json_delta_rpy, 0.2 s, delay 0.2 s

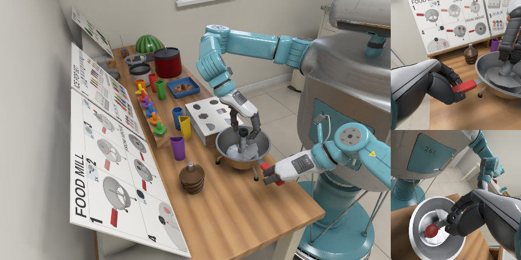R 436 -125 927, 0 0 -100, -38 93 0, 38, tips 15 20 125, 24 73 126, 6 73 126. L 443 27 875, -1 -50 -87, -100 2 0, 19, tips 15 -27 125, 24 -61 126, 6 -61 125. Base. Camera 798 333 1404, -31 -71 -63, -89 46 -8

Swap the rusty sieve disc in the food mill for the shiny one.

{"right": {"position": {"x": -0.1, "y": -0.5, "z": -0.6}, "rotation": {"roll": 0.0, "pitch": -0.2, "yaw": 23.2}, "grip": 0.40}, "left": {"grip": 0.04}}
